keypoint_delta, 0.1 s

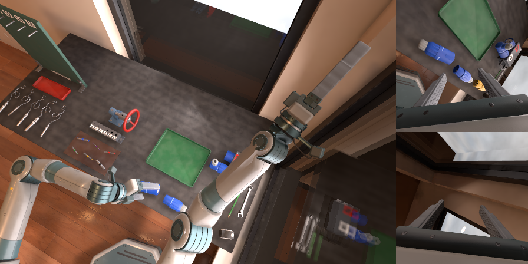R 327 364 327, 57 -61 55, 44 79 42, 98. L -208 1028 153, 47 87 13, 79 -48 38, 87. Camera 1199, 1 92 40, 100 -1 0

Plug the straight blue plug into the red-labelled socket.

R510508496471504530503499496 L529516495480515516494499478
